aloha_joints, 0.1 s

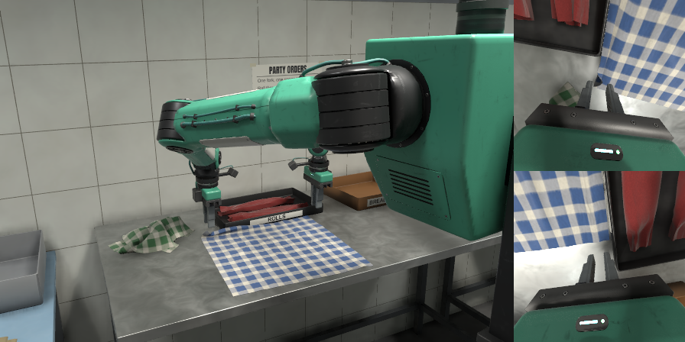R joints 79 24 -105 67 85 -66 -40, 709 -165 58, 6 0 -100, 100 -7 6, 18. L joints 81 21 -111 54 96 -62 -61, 757 210 56, 7 -1 -100, -99 8 -7, 26. Torso joints 779. Base. Camera -421 677 567, 85 -46 -27, -48 -87 -3
[1.422, 0.372, -1.941, 0.944, 1.681, -1.078, -1.072, 0.24, 1.378, 0.416, -1.824, 1.172, 1.477, -1.155, -0.690, 0.16, 0.779, 0.000, 0.000, 0.000]

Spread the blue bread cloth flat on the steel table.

[1.423, 0.375, -1.942, 0.951, 1.678, -1.077, -1.067, 0.24, 1.377, 0.417, -1.824, 1.175, 1.476, -1.155, -0.688, 0.16, 0.779, 0.000, 0.000, 0.000]
